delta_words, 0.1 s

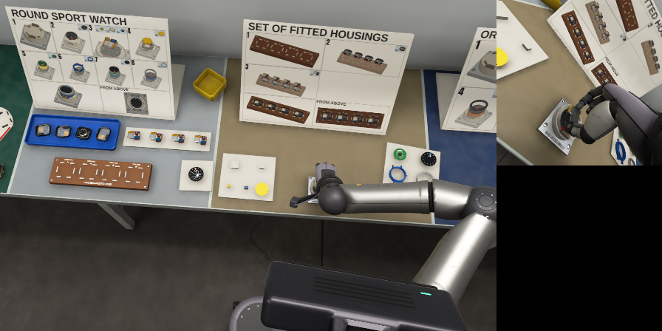R 173 1119 386, 0 100 0, 8 0 100, 5, tips 15 26 91, 15 49 93, 5 38 55, -8 36 48. Base. Camera 1165, -1 93 36, 100 1 0

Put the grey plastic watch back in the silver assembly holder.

R left 46 up 2 away 20 tipaway 0 close 5t501505498i501496498m500500500r500500500 B500500500
